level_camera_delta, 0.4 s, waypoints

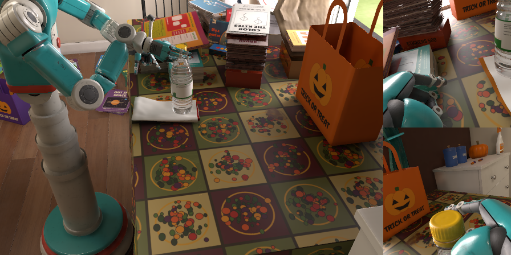R -28 450 902, 86 38 34, 42 -13 -90, 63, tips 10 -6 82, 15 67 83, 5 71 81, -6 27 42, -14 26 37. L -150 568 1010, 22 80 -56, -92 -2 -39, 45, tips 8 8 81, 13 -70 82, 4 -23 48, -6 -23 42, -13 -23 39. Camera 1432, -1 63 78, 100 1 0

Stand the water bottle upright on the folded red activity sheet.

R500500501t500499500i500501500m499497501r500500501l501500502 L469445544500503500501t500500500i501499500m500500501r500501501l501500500
